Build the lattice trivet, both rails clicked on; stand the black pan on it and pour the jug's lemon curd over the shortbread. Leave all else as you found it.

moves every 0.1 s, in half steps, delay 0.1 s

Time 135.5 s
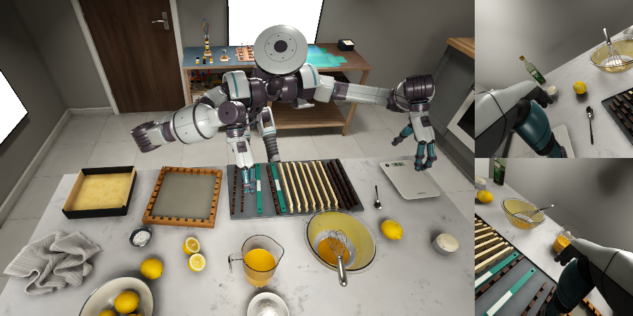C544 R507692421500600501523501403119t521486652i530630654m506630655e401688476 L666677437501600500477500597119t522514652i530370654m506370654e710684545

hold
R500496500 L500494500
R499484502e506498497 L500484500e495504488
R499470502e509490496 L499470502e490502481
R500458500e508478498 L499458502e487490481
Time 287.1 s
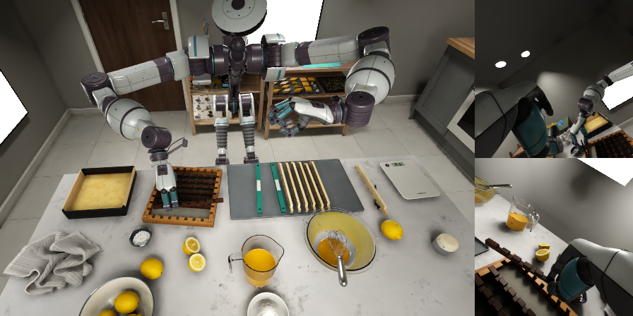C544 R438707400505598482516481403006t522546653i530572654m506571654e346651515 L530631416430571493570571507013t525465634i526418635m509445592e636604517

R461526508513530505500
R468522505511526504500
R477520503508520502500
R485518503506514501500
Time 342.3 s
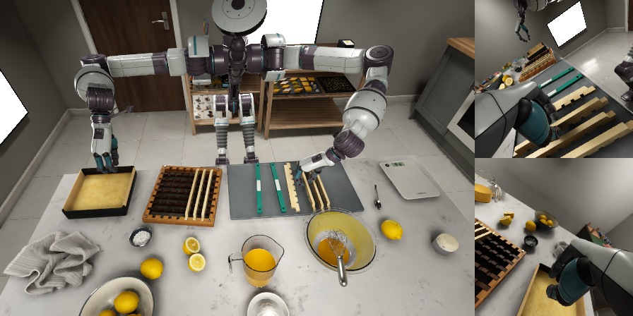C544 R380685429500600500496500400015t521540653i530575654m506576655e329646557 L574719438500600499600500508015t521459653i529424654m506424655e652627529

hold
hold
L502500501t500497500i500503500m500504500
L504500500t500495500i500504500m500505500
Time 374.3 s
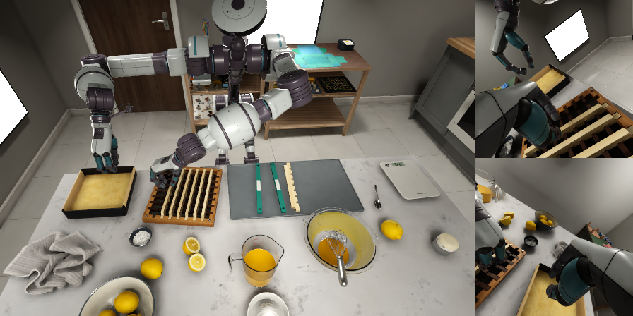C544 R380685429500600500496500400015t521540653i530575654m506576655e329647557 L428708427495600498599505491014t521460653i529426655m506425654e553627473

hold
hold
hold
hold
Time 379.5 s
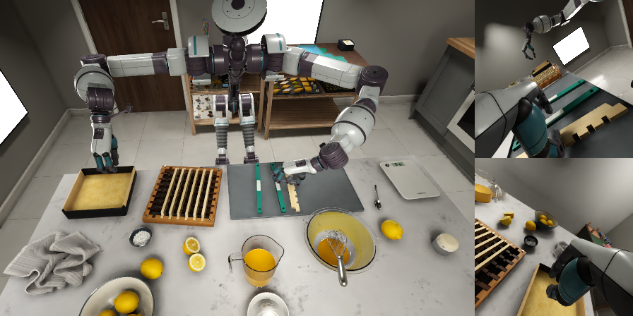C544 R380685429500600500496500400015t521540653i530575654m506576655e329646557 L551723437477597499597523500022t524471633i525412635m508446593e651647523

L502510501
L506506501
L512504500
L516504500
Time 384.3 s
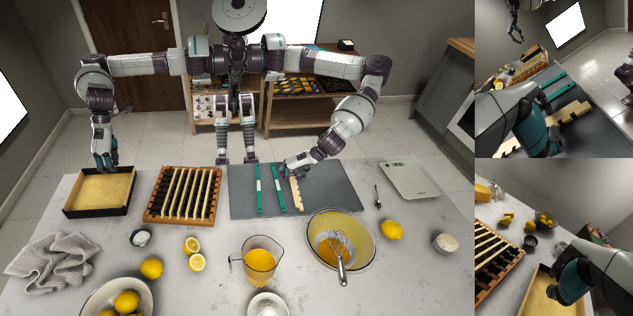C544 R380685429500600500496500400015t521540653i530575654m506576655e329646557 L562725449499600499600501507012t525465633i526419635m508446581e656639532

L500440500t500491496
L500442500t501492497i502510496m500498499
L499442497501500503500
L495444497501500507500i501509496e501480510
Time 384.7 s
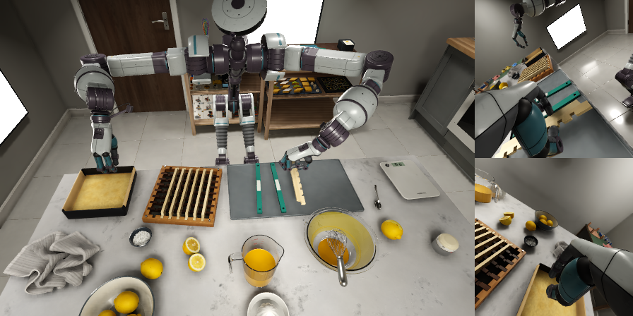C544 R380685429500600500496500400015t521540653i530575654m506576655e329646557 L562713449499600498600501507013t525465633i526420635m508444579e656635534

L491444492499500513500t500492497e502486508
L484442488498500520500t500493497i501508496e505506507
L477442485498498529500e507518508
L473446483499498534500i501507497
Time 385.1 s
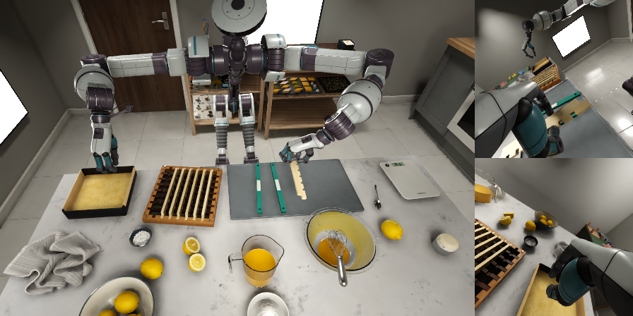C544 R380684429500600500496500400015t521540653i530575654m506576655e329647557 L559700447487599497599513507013t525466633i526420635m508444579e657633536

L470448481499498538500
L469452478496498539500
L469466478495498541500
L468480480495498541500
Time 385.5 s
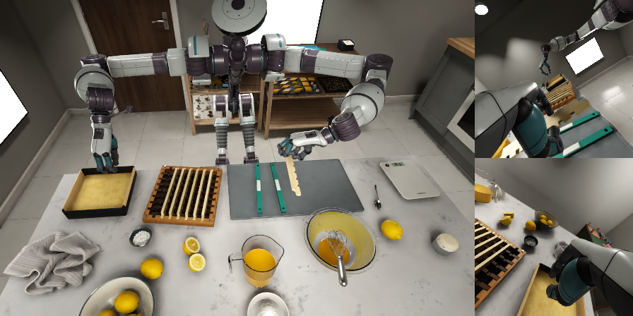C544 R380685429500600500496500400015t521540653i530575654m506576655e329647557 L551689443461592496592539508013t525466633i526420635m508444579e658639536

L468494480497498542500
L470502481497500537500
L473506483498498533500
L478506486497498526500
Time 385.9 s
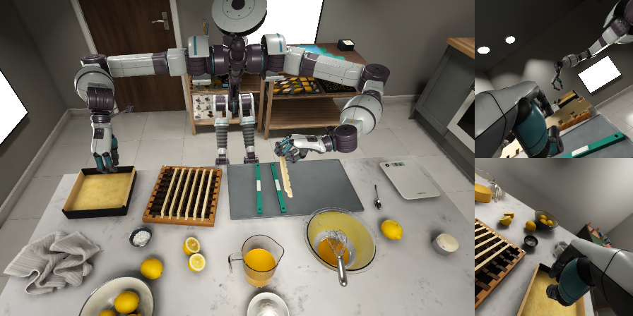C544 R380685429500600500496500400015t521540653i530575654m506576655e329647557 L543687439438578494578563507013t525466633i526420635m508444579e658650534

L485504494497500517500
L492502498500500509500
hold
hold
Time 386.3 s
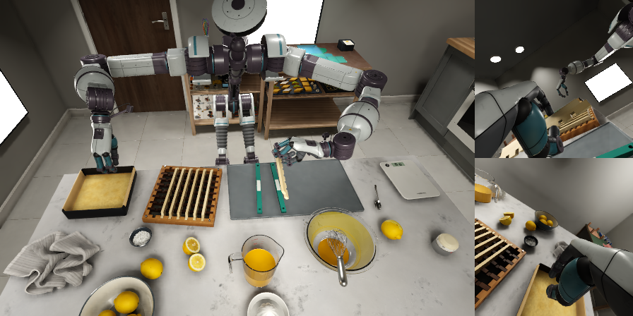C544 R380685429500600500496500400015t521540653i530575654m506576655e329647557 L540687437430571493570571507013t525466633i526420635m508444579e657656533

hold
R510498499498496499500t500498500i500503500m500503499
R524496498496492500500
R548494497494486499500m500502500
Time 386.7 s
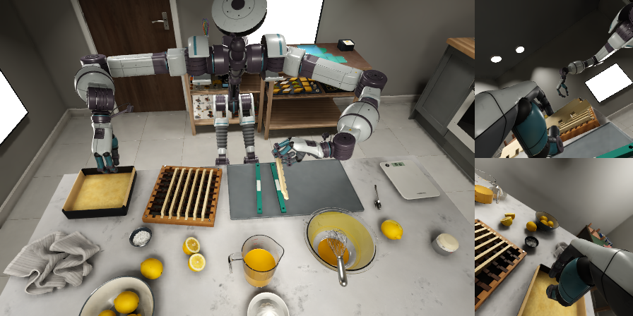C544 R381684429500600500498500400018t521539653i530577654m506577654e329647557 L540687437430571493570571508013t525466633i526420635m508444579e657657533

R569492495492478498500 L500500500
R588490494490472497500
R601490492489468496500e504496472
R605490492487466495500e506494469
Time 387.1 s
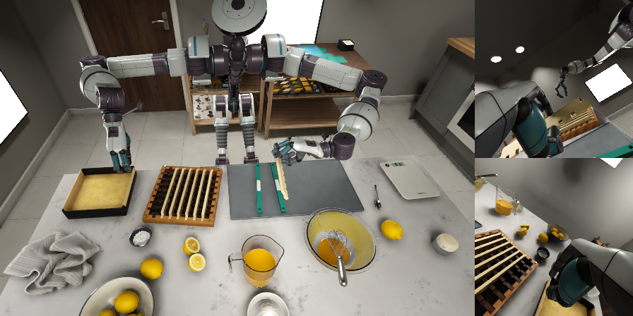C544 R397683428502600493515493401020t521538653i530578654m506578654e330647554 L540687437430571493570571508013t525466633i526420635m508444579e657657533

R606488491485466494500e508496465
R606490491488466493500e510496457
R605488492489466491500
R603488491490464490500
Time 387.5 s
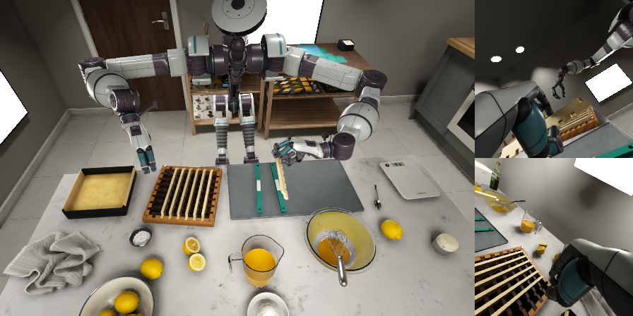C544 R420680425508599485538483409020t521538653i530578654m506578654e332646546 L540687437430571493570571508013t525466633i526420635m508444579e656657533

R604490490490464490500
R604490490488466489500
R604490490488466489500e525498443
R604490490491466488500e526500441
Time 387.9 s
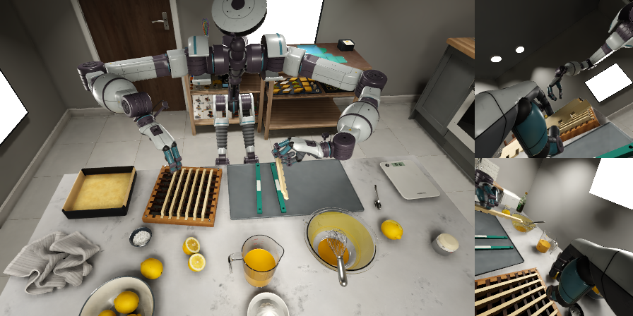C544 R443678423519596481558473423020t521538653i530578654m506578654e336646535 L540687437430571493570571508013t525466633i526420635m508444579e657657533

R604488490491466488500e531502437
R604490490493466487500e535508433
R604488487493466487500e543508428 L500498500497500501500
R604490487493466487500e545514429 L500500500t499494498
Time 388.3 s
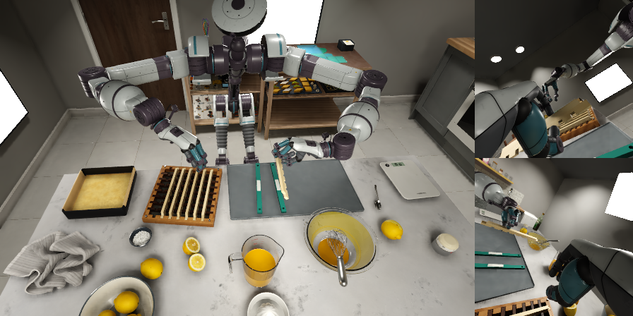C544 R465675421532593482573464442020t521538653i530578654m506578654e342646521 L540687437430571493570571507013t525466633i526420635m508444579e657657533

R603490489494466485500
R603490489494466485500
R604490487494466485500
R604490487497466485500e574540422
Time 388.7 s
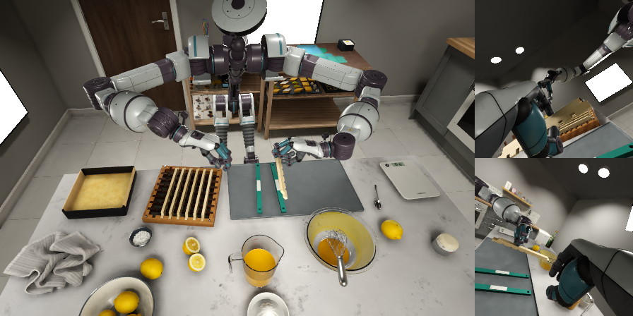C544 R488672419545589487581454463020t521538653i530578654m506578654e353651505 L540687437430571492570571507013t524466634i526420635m508444579e657657533

R604492487499466486500e583542421
R605490485499466486500e591544423
R604492487499468486500
R595496489498472487500
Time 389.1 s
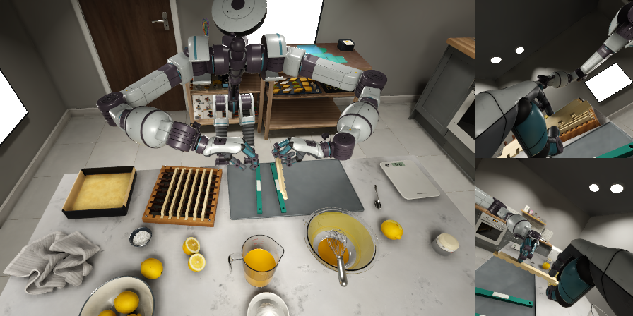C544 R511670416555583499582445485020t521538653i530578654m506578654e371660488 L540687437430571492570571507013t524466634i526420635m508444579e657657533

R586510493499476490500e588540449
R573522497499484493500e568532465
R559532501500492496500e549528477
R544538504499496497500e532524488
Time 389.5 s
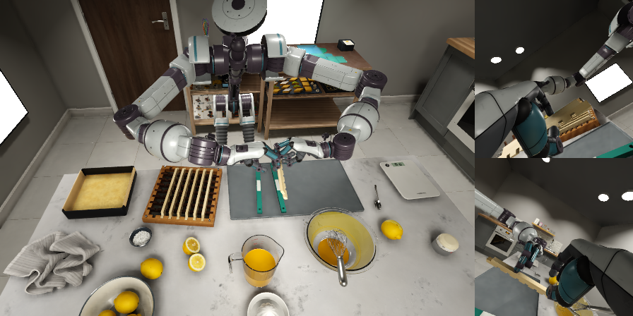C544 R529673415560580508580440498020t521538653i530578654m506578654e389668477 L540687437430571492570571507013t524466634i526420635m508444579e657657533

R532536504
R520528502
R512518502
R506508501
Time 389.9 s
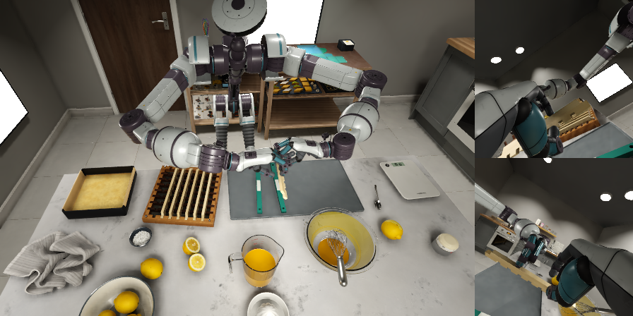C544 R535679416561579509579439499020t521538653i530578654m506578654e394673475 L540687437430571492570571507013t524466634i526420635m508444579e657657533

hold
hold
hold
hold
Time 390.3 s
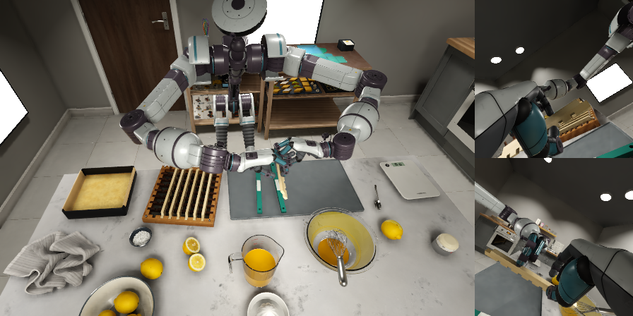C544 R535680416561579508579439499020t521538653i530578654m506578654e395673475 L540687437430571492570571507013t524466634i526420635m508444579e657657533

R496496491498504503500
R492494482497506505500
R494494485498504503500
R498498495
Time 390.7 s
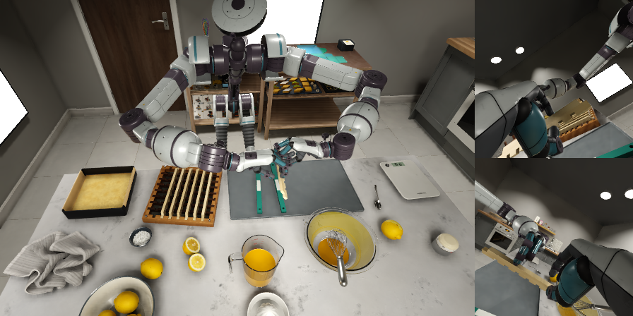C544 R534679413559581506581441498020t521538653i530578654m506578654e394671475 L540687437430571492570571507013t524466634i526420635m508444579e657657533

hold
hold
R503506502
R510512503
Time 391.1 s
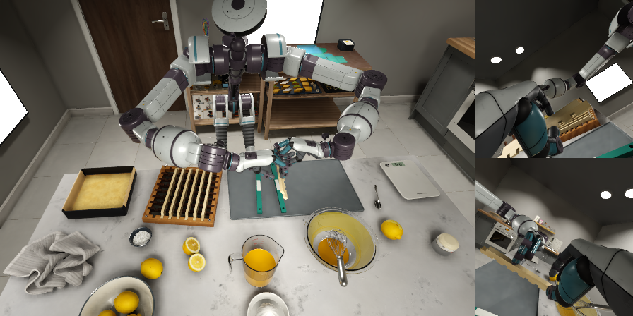C544 R534679413559581506581441498020t521538653i530578654m506578654e394671475 L540687437430571492570571507013t524466634i526420635m508444579e657657533

R514518503
R515520502
R515522502e505502498
R513520501e506500497
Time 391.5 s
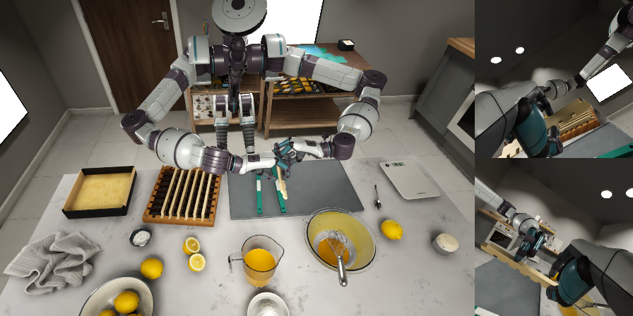C544 R537683414559581506581441498020t521538653i530578654m506578654e396673474 L540687437430571492570571507013t524466634i526420635m508444579e657657533

R509510500499500502500e505502498
Re503504499
hold
hold
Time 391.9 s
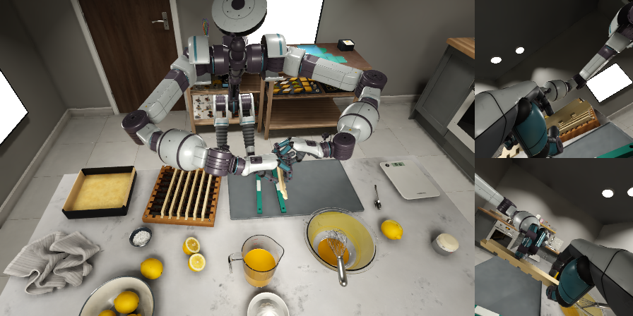C544 R539685414558581505581442498020t521538653i530578654m506578654e397673474 L540687437430571492570571507013t524466634i526420635m508444579e657657533

Rt500501500i500499500m500498500
Rt500505500i500496500m500495500
Rm500495500
Rt500504500i500496500m500495500
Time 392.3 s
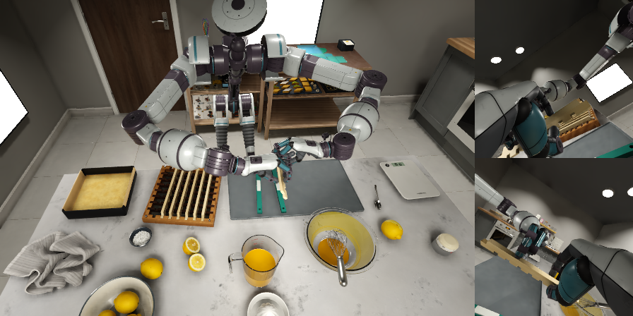C544 R539685414558581505581442498017t521540653i530577654m506576655e397673474 L540687437430571492570571507013t524466634i526420635m508444579e657657533

Rt500504500i500496500m500496500
Ri500496500m500497500
Rt500501500i500500499m500499500
Rt501505498i500498499m500498499
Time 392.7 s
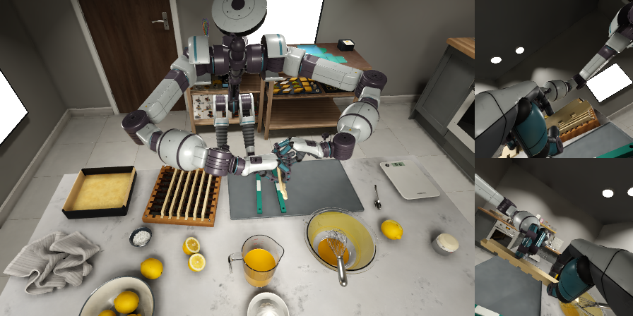C544 R539685414558581505581442498008t521544653i530572655m506571655e397673474 L540687437430571492570571507013t524466634i526420635m508444579e657657533

Rt501510497i500496498m500497498
Rt501510497i500495499
Rt501510497i499494498m500495498
hold
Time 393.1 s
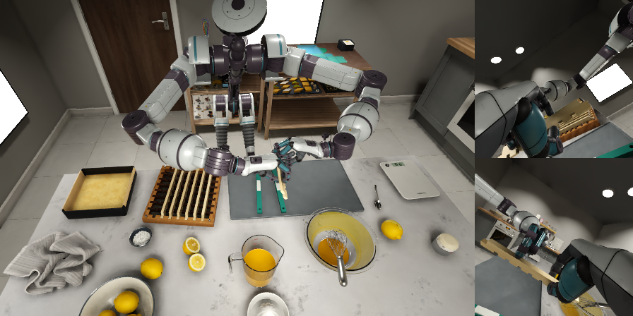C544 R539685414558581505581442498006t522545653i530571654m506571654e397673474 L540687437430570492570571507013t524466634i526420635m508444579e657657533

hold
hold
Lt500497499i501503499
Lt499500500i500501500
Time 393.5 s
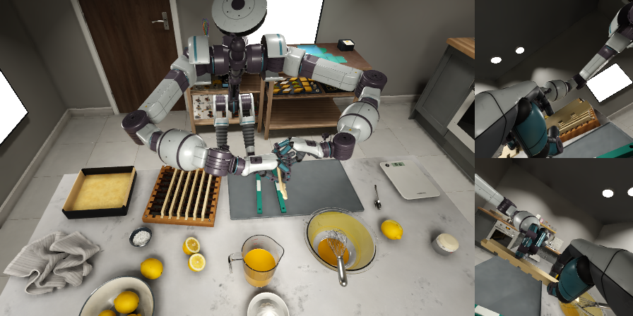C544 R539685414558581505581442498006t521545653i529571654m506571654e397673474 L540687437429570492570571507013t524466634i526420635m508444579e657657533

Lt500501500i500499500
Lt500501500
Lt500502500i499498500
hold
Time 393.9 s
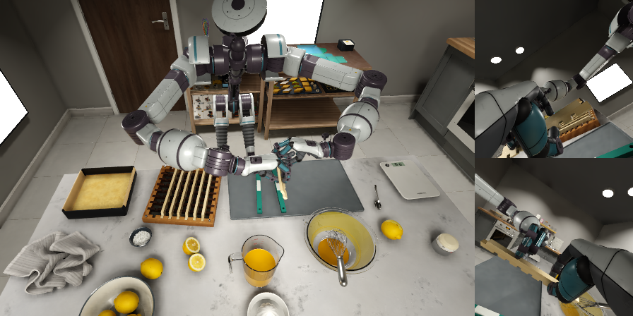C544 R539685414558581505581442498006t521545653i529571654m506571654e397673474 L540687437430571492570571507015t524467634i526420635m508444579e657657533

Lt500505500i499495500m500500501
Lt500506500i499492500m500501506
Lm500502509
Lm500502509
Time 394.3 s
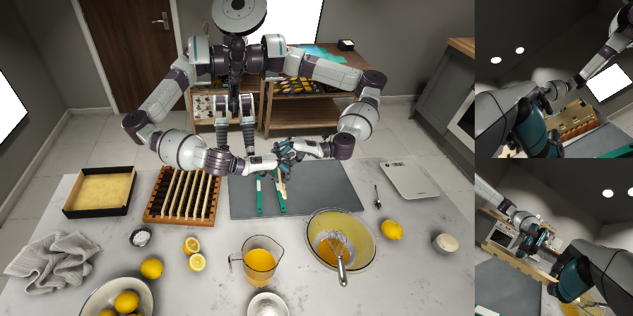C544 R539685414558581505581442498006t521545653i529571654m506571654e397673474 L540687437430571492570571507024t524473634i525413635m508445583e657657533

Lm500500507
Lm500500505
L502498501
L506494501
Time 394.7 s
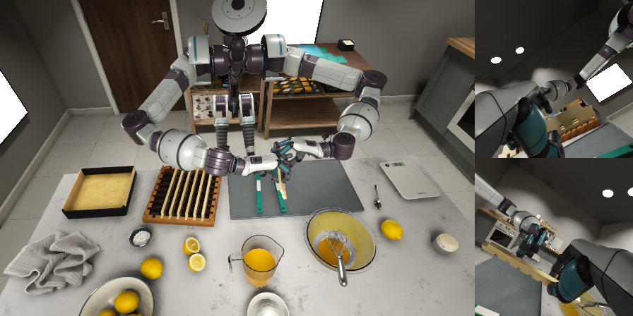C544 R539685414558581505581442498006t521545653i529571654m506571654e397673474 L540687437430571492570571507025t524474634i525410635m508446592e657657533

L513486501
L521478503
L532470504
L543464506e512478520
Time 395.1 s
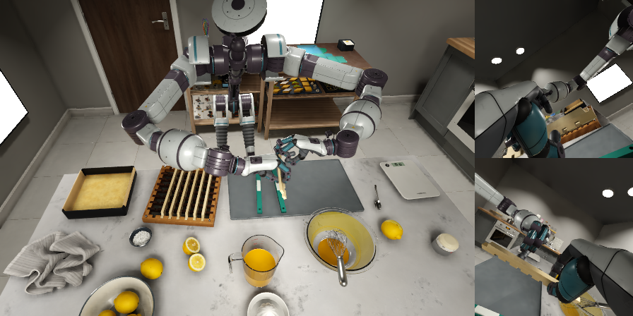C544 R539685414558581505581442498006t521545653i529571654m506571654e397673474 L544684438430571492570571507025t524474634i525410635m508446593e658656535

Rt500510497 L554460505
L565458507
L577458509
L586456509
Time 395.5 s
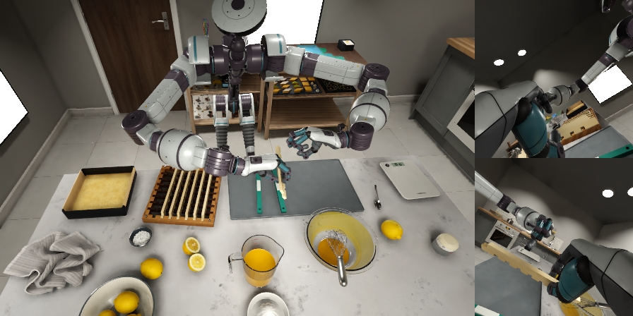C544 R539685414558581505581442498006t521545653i529571654m506571654e397673474 L556675439430571492570571507025t524474634i525410635m508446593e661652541

L586460509
L576464508
L559472505e506484517
L539480504
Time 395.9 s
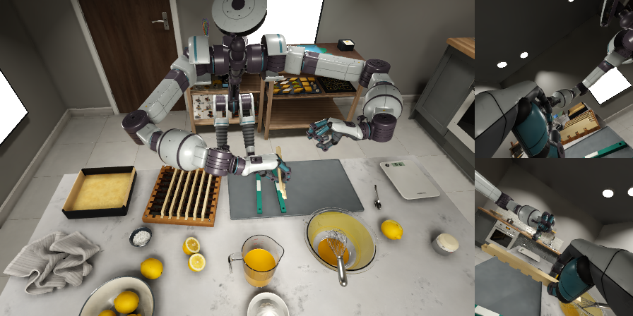C544 R539685414558581505581442498006t521545653i529571654m506571654e397673474 L574667441429570492570571507025t524474634i525410635m508446593e664650548

L520490502
hold
R500500500 L501500498
hold
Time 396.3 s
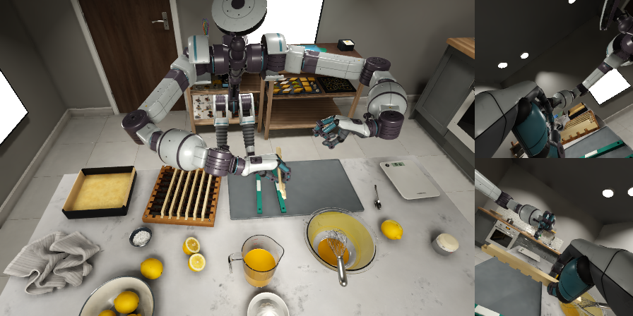C544 R539685414558581505581442498006t521545653i529571654m506571654e397673474 L578665441430571492570571507025t524474634i525410635m508446593e665648550

hold
L504498497502500497500
L508498493502500492500
L516498488502500485500
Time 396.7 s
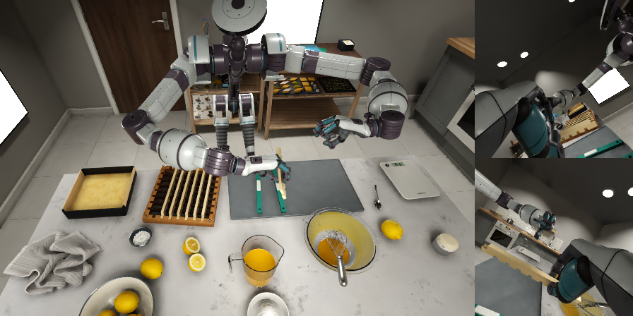C544 R539685414558581505581442498006t521545653i529571654m506571654e397673474 L578665441431572493571570508025t524474634i525410635m508446593e664648550

L522498485501500478500
L531494478502500471500
L536488472503500465500
L539474471504500463500
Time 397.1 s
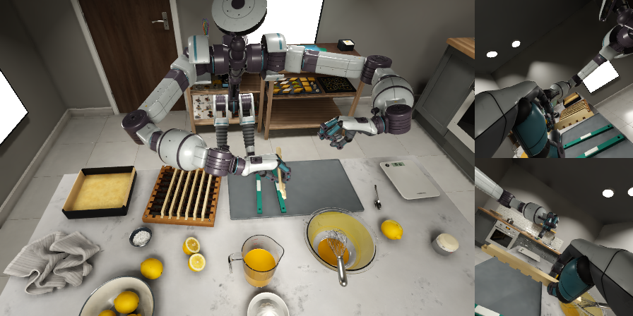C544 R539685414558581505581442498006t521545653i529571654m506571654e397673474 L584664437444583494582556508025t524474634i525410635m508446593e663644547

L539458471504500461500t500499499
L539444471504500461500
L539436471504500461500e471436458
L537434470504500461500e466432458
